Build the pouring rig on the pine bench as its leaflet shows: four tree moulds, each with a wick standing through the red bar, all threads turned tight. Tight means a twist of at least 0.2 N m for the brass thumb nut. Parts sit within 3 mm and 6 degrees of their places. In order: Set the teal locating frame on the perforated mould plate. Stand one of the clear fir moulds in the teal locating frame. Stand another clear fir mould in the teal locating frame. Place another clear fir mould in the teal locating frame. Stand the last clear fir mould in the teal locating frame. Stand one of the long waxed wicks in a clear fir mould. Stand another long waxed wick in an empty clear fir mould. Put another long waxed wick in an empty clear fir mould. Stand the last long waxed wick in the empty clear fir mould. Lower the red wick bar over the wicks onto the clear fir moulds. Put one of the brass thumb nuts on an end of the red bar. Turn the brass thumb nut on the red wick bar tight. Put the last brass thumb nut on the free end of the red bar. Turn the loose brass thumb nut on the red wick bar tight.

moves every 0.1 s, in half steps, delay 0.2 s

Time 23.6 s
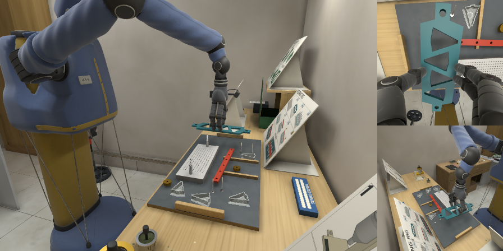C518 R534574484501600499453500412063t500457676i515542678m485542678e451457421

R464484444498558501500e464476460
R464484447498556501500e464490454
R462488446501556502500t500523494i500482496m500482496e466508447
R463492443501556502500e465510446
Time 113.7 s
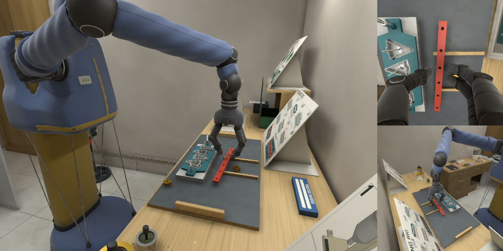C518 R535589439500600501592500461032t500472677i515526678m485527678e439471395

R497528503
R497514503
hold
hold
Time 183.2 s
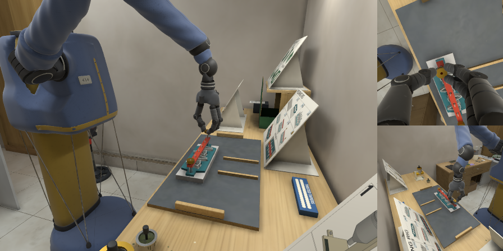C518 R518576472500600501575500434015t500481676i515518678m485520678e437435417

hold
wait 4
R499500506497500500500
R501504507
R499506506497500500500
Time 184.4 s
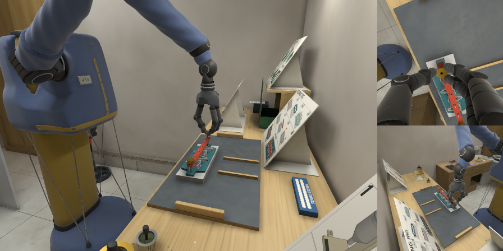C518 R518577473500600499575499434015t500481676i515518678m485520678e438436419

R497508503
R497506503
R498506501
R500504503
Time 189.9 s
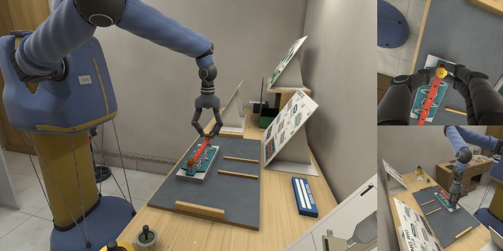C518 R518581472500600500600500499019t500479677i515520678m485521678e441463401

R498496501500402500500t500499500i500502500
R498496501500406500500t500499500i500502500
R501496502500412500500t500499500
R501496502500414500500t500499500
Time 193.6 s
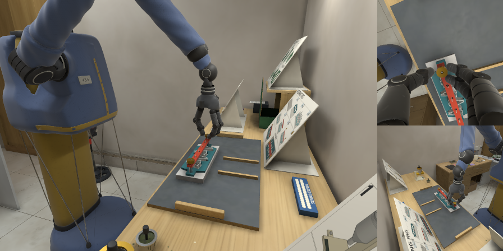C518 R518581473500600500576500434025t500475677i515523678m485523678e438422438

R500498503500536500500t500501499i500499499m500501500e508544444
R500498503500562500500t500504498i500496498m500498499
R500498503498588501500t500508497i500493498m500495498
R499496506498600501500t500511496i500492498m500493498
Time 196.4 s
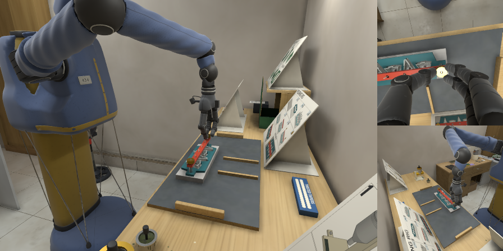C518 R519581471500600500558500581016t500481676i515520678m485519677e442470399

R498498507500592500500
R499498508500592500500e504520499
R501498507500576500500e504492507
R501496507500554500500e500466513
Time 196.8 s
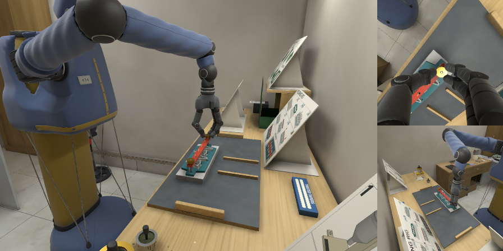C518 R518581472500600500597500524016t500481676i515520678m485519677e442475397

R499498506500528500500
hold
hold
R501498504500496500500t500507497i500495498e501486507
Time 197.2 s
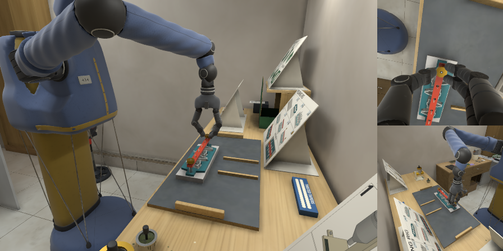C518 R518581472500600500598500481016t500481676i515520678m485519677e442471399

R501496504500492500500t500502499i500498499m500499499e500472513
R501496504500476500500t500499500i500501500m500501500e499466514
R500494503500456500500t500498500i500502500m500503500
R500494503502432499500t500498500i500504500m500504500e498476510
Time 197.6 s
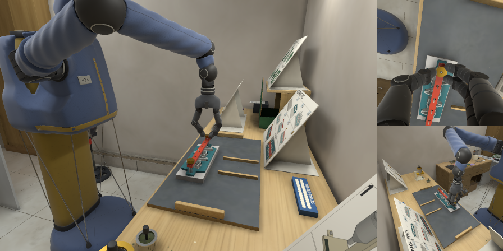C518 R518581472500600500598500483017t500480676i515520678m485518677e442468400

R498494501502412499500t500498500
R500496500500404500500
R500498500500404500500t500498499e500474516
R501496502502406499500t500498500m500500501
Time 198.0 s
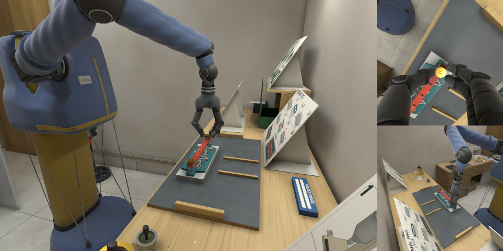C518 R518580472500600501595500531023t500477677i515523678m485522677e441461402

R498496501502412499500m500501501e499490506
R500496500500416500500
R501498502500410500500
R501498504500404500500
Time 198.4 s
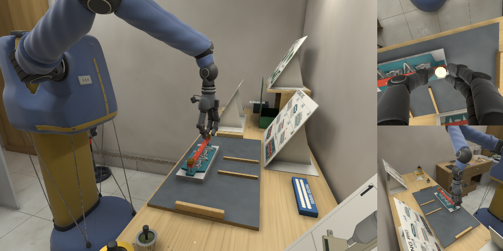C518 R519580472500600501552500585026t500475676i515524678m485523678e441456405

R500498503499402498500e501470523
R501496504500402497500
R500496503502402499500e500472521
R501496502500402500500
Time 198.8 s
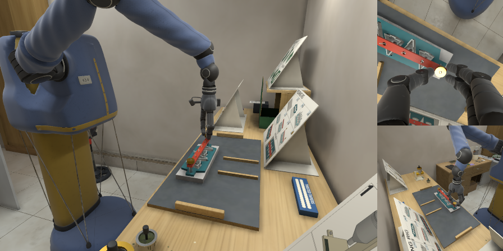C518 R519581472499600500484500599026t500475677i515524678m485523678e441450409

R500496503500402500500e500470528
R498496504502402499500
R498496504502402499500e500470528
R498496504500400500500
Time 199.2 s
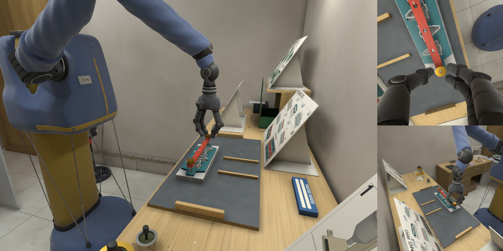C518 R520580472499600500421500561026t500475677i515524678m485523678e440443415

R499498506500398500500
R499498506502398499500e498470535
R497498503502398499500
R495496504502398499500
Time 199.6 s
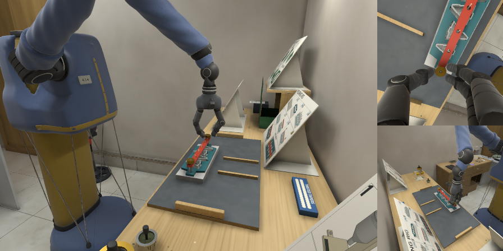C518 R520580472499600499401499489026t500475677i515524678m485523678e440435421

R497496503502398499500e499472540
R497496503502396499500
R495496504500396500500
R497496503500400500500
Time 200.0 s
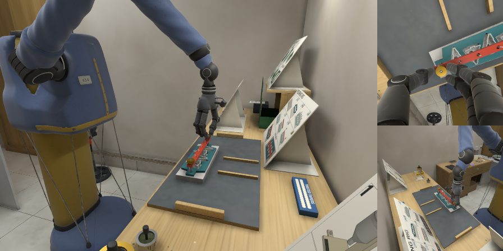C518 R519580473500600500437500422026t500475677i515524678m485523678e439428430

R497498503502404499500e502486524
R496498501502406499500e502498506
R496498498502408499500e502506496
R497500500502410499500e503508495
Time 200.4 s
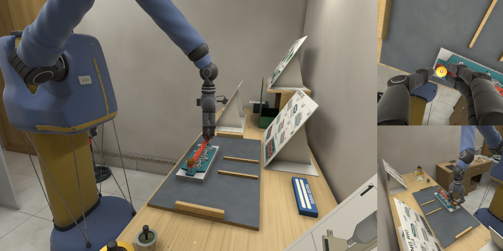C518 R519580473500600500509500400026t500475677i515524678m485523678e438422438

R498498501500428500500e506508498
R498500504500448500500e506510498
R498500504500472500500
hold
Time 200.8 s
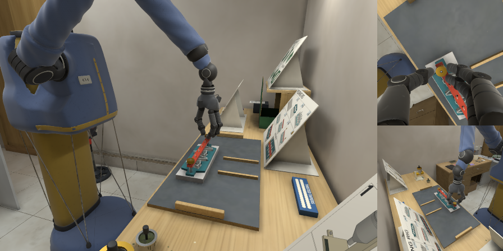C518 R519580472500600500567500426026t500475677i515524678m485523678e438421438

hold
hold
R500498503500504500500t500505500i500495500m500495500e507514486
R500498503500508500500e507522474
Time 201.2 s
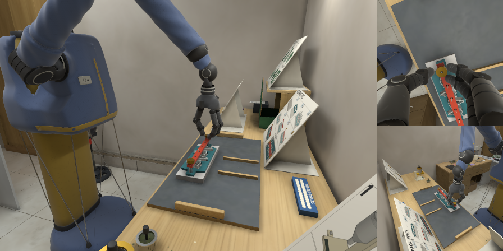C518 R518581472500600500576500435026t500475677i515524678m485523678e438422438

R498498501500524500500t500505500i500495500m500495500e507536452
R500496503500544500500t500505500i500501500m500499500e509542448
R500498503498570501500t500501500i500499500
R499498506497592500500t500504498i500496499m500497499
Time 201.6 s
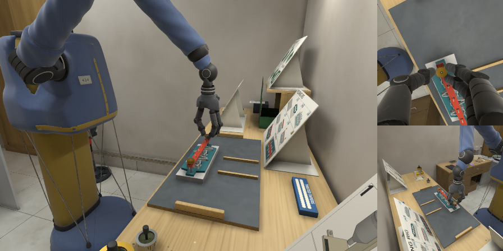C518 R519581473500600501570500428019t500479677i515520678m485521678e438425432

R501498504497602500500t500508497i500493498m500494498
R503498503498602501500t500510496i500491497m500492497
R503498503500602500500
R501498502500604500500i500491497e507540471
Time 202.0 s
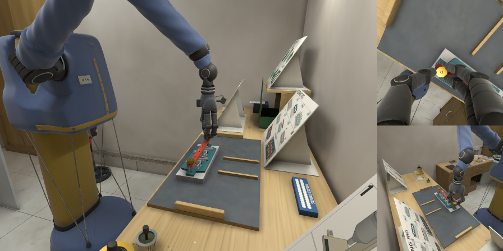C518 R519581473500600500513500401017t500480677i515520678m485519678e439433423

R501498502498602501500m500493498
R500498503498600501500
R498498501497598500500
R500498500498598501500e508536478
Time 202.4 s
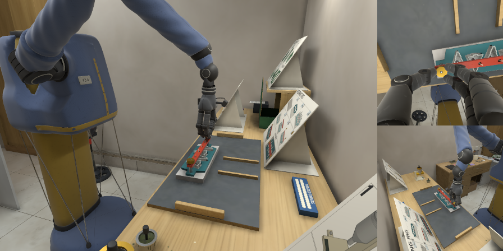C518 R519581473500600500439500421016t500481676i515519678m485518678e440441416

R500498500498598501500
R498498501498598501500
R498498501500598500500e505538481
R498498501500598500500
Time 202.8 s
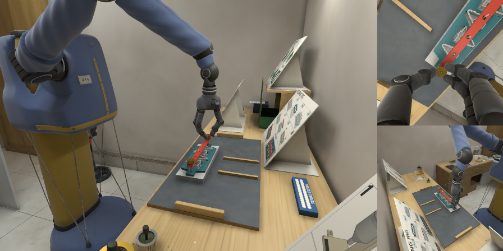C518 R520581472500600500401500483016t500480676i515519678m485518678e441448411

R497498500498598501500
R497498503498600501500e507536486
R497498503498600501500
R497498503498598501500
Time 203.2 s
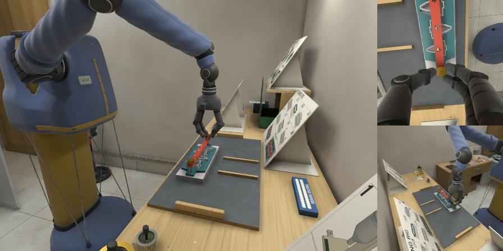C518 R520581472500600500416500555016t500480676i515519678m485518678e441456406

R497498503500598500500e504534486
R497496503500596500500
R495498504500594500500
R495498504498594501500e504532489
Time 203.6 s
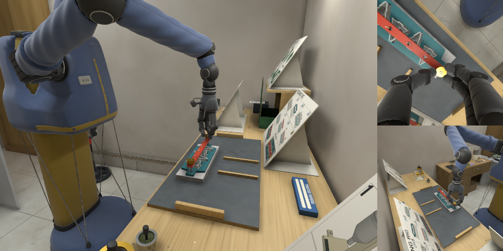C518 R519581471500600500477500597016t500480676i515519678m485518678e441463402

R497498505498594501500
R497498505500594500500e502528490
R497498505500594500500
R497498505500594500500e503526495
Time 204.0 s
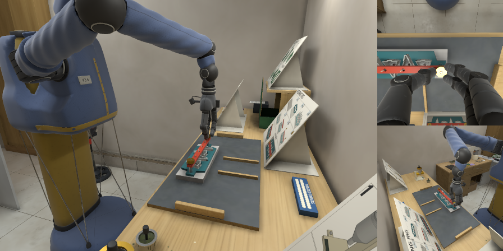C518 R519581471500600500547500588016t500480676i515519678m485518678e442469400

R498498507500594500500
R498496507500594500500
R499498506500588500500e502514496
R499498506500570500500e499480506
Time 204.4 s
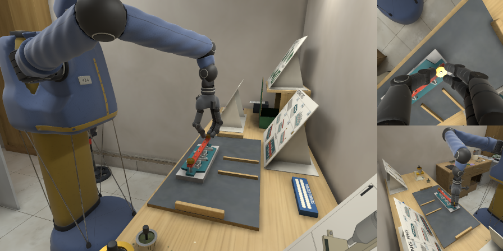C518 R518581472500600500593500536016t500480676i515519678m485518678e442474398

R499496506500546500500e498466510
R499498506500522500500
hold
hold
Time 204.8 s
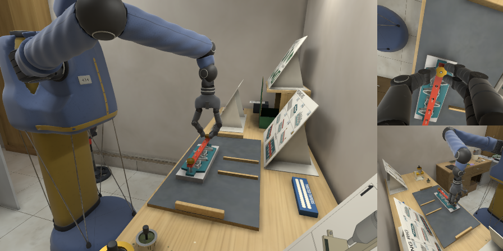C518 R518581472500600500599500483016t500480676i515519678m485518678e442471399

R498498504500496500500t500509497i500494498m500495499e500492503
R498498504500490500500t500504498i500498499m500498499e498478507
R498496504500474500500t500499500i500501500m500501500e496466511
R500494503502456499500t500498500i500502500m500502500e496468511
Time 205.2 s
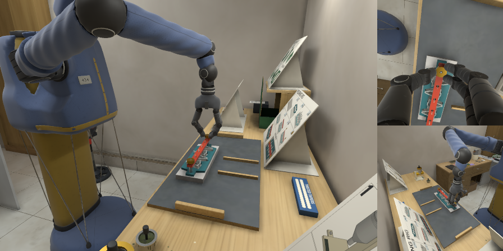C518 R518581472500600500598500481016t500480676i515519678m485518678e442470400

R500494503502432499500t500497500i500503500m500503500
R500494500500414500500t500497500i500503500m500503500e498478510
R500496500500406500500
R500496500500404500500m500502500e499472514
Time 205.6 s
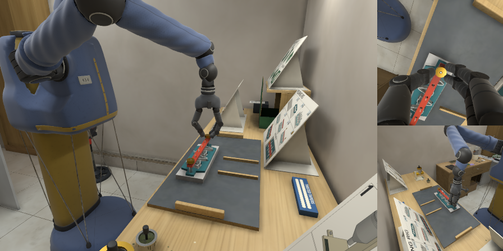C518 R518581472500600500599500514021t500478677i515521678m485520678e441463402

R498496501502406499500t500499500i500501500
R500498500500410500500m500501500e501490507
R500498500500414500500m500501500
R501498502500412500500
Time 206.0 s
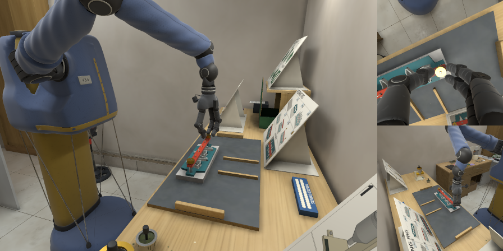C518 R519580472500600501566500576025t500475677i515523678m485523678e441456405

R501496502500406500500e500472518
R500496503500402500500
R501496504502402499500
R501498504502402499500e500472521
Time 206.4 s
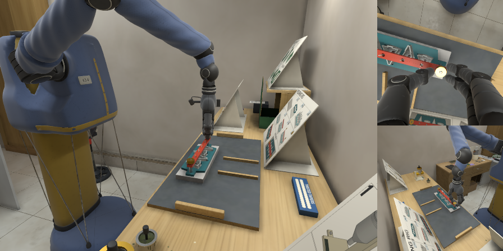C518 R519581471499600500503500600026t500475677i515523678m485524678e441452408

R501496502502402499500
R498496504500402500500
R498498504499402498500e500468531
R501496504500402497500
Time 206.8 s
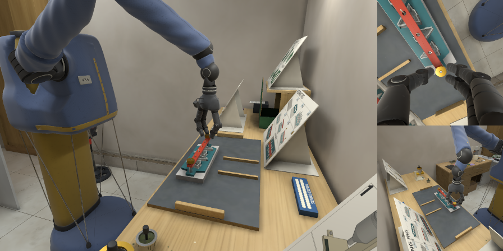C518 R520580472499600500434499575026t500475677i515523678m485524678e440445413

R499496506502400499500
R497498505500398500500e500470534
R497498503500398500500
R498496504502398499500e500468537
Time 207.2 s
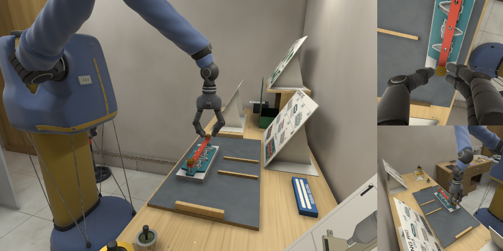C518 R520580472500600500400500509026t500475677i515523678m485524678e440438419

R498496504502398499500
R495496504502396499500
R497496503500396500500e499474540
R497496503500398500500
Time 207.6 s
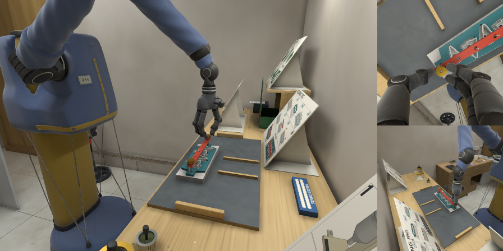C518 R520580473500600500423500436026t500475677i515523678m485524678e439429428

R497496503502400499500
R496498501502404499500
R496498501500406500500e502496512
R497498503500406500500e505508496
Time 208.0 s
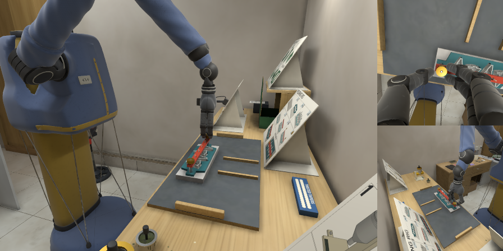C518 R519580473500600500491500400026t500475677i515523678m485524678e438423437

R498500501502412499500e504508492
R497500500500428500500e505508496
R497500503500448500500
R498498504500474500500
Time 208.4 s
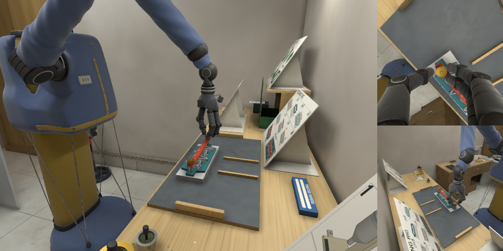C518 R519580473501600500557500418026t500475677i515523678m485524678e438421438

R500496503500492500500e505508496
hold
hold
hold
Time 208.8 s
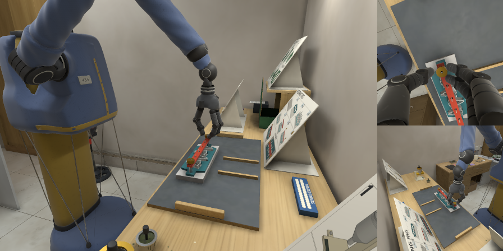C518 R519581473500600500576500435026t500475677i515523678m485524678e438421438

Rt500501500i500499500m500499500
R497498503500502500500t500505500i500495500m500495500e505512488
R498498501500508500500e505520475
R500498503500524500500t500505500i500495500m500495500e508538454
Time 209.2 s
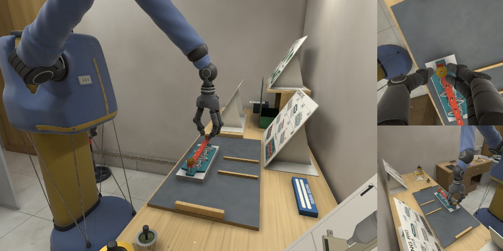C518 R519581473500600500576500434025t500475677i515523678m485523678e438422438

R500498503500544500500t500505500i500501500m500498500e509544448
R500498503498570501500t500501500i500499500
R501498504498592501500t500504499i500497499m500496499
R501498504497602500500t500507497i500492498m500494498
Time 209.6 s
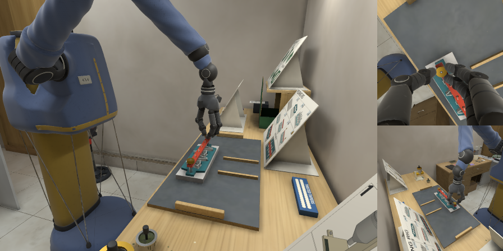C518 R519581473500600501557500418018t500480677i515520678m485520679e438427429

R500498503497604500500t500510496i500491497m500492497
R501500504500604500500
R501498502500602500500t500510496i500491497m500493498e508540470
R501498502498600501500
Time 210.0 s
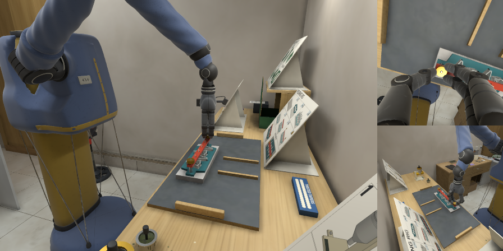C518 R519581473500600500483500401015t500481676i515519678m485518678e439435421

R501498502498600501500
R500500503498600501500
R498500501498598501500e506536479
R498498501498598501500
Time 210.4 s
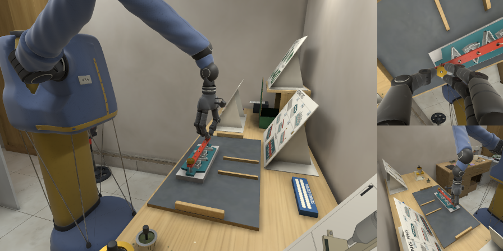C518 R520581473500600500419500441015t500481676i515518678m485518678e440443414

R498498501497598500500
R498500501499598498500e506538479
R498500501500598500500
R498498501498598501500
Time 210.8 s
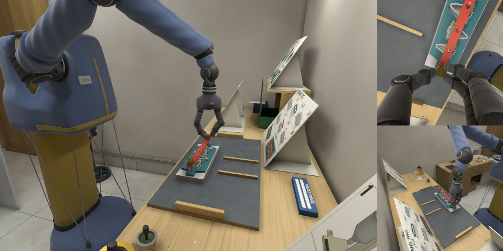C518 R520581472500600500401500511014t500481676i515518678m485517678e441451409

R497500503498598501500e506536485
R497500503500598500500
R497498503500598500500e503534485
R497500503500598500500
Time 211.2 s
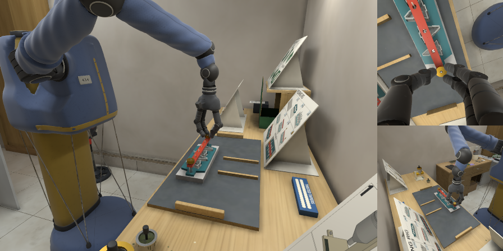C518 R520581472500600500435500576014t500481676i515518678m485517678e442458405

R498500504498598501500e504532489
R497500505500596503500
R497498505500594500500
R497498505500594500500e502526490
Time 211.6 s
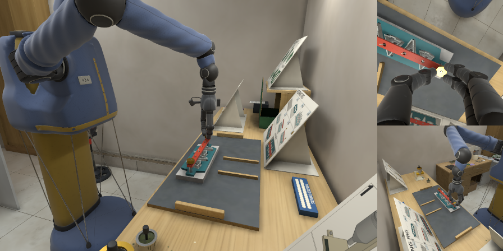C518 R519581471500600500504500600014t500481676i515518678m485517678e442464402

R497500505500594500500
R497500505500594500500
R497500505500594500500e504530492
R499500506500594500500
